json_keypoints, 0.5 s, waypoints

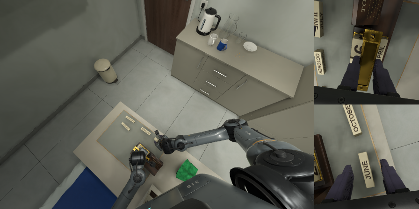R 258 -58 95, 31 13 -94, 38 -93 0, 52. L 217 93 143, 6 3 -100, -46 89 0, 28. Base. Camera 211 -23 989, 33 -15 -93, -41 -91 0
{"right": {"points": [220.3, -73.2, 208.3, 244.5, -24.4, 95.4, 271.6, -91.5, 95.4]}, "left": {"points": [209.6, 89.1, 262.5, 205.6, 114.2, 142.9, 227.6, 71.9, 142.8]}, "base": [0.0, 0.0, 0.000]}

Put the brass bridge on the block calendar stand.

{"left": {"points": [223.5, 83.5, 255.2, 221.5, 105.0, 135.6, 239.6, 70.1, 135.4]}}
